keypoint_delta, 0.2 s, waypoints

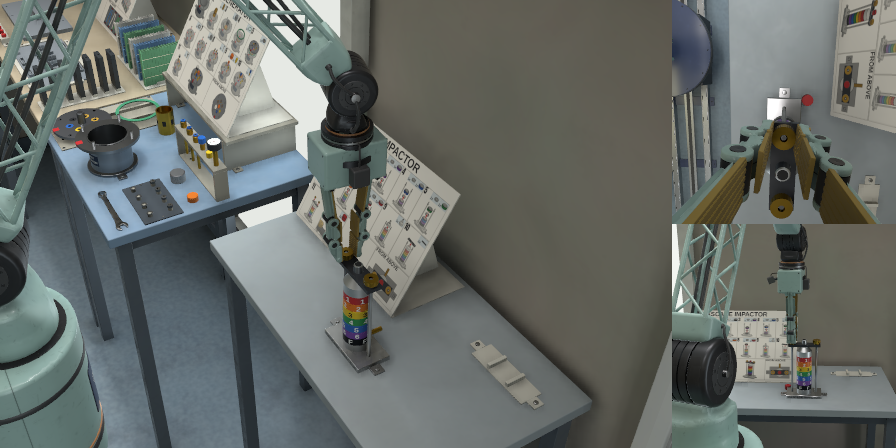R 19 967 1192, 0 100 0, 91 0 41, 26. Camera 2047, 0 61 79, 100 0 0

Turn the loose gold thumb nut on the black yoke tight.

R499500499510500506491500494
